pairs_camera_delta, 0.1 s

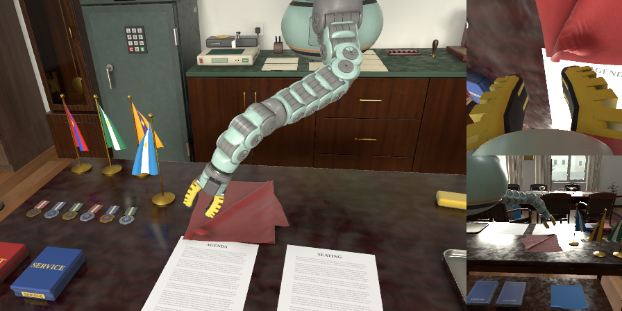R -85 129 941, -46 81 36, 88 47 7, 35. Camera 631, -5 -89 -45

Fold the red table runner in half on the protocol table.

position x=+11 y=-3 z=+1 rotation rx=-0.5 ry=+2.2 rz=+0.2 grip=-1
